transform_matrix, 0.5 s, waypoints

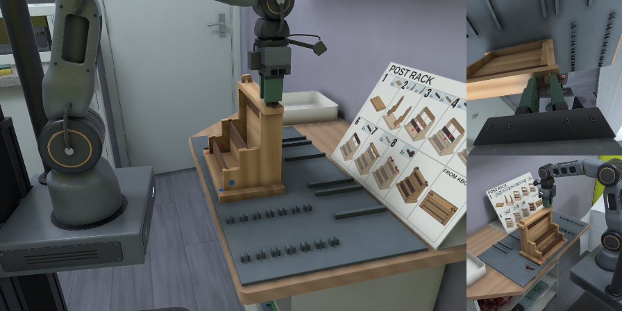R 468 55 244, 0 0 -100, 10 -99 0, 21. Base. Camera 307 -706 457, 9 90 -42, 99 -11 -2
matrix: 0.995 0.102 0.002 0.468 0.102 -0.995 -0.004 0.055 0.001 0.004 -1.000 0.244; gripper: 0.021
base: 0.000 0.000 0.000

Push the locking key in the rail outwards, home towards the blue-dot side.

matrix: 0.995 0.103 0.000 0.468 0.103 -0.995 -0.002 0.052 0.000 0.002 -1.000 0.242; gripper: 0.000
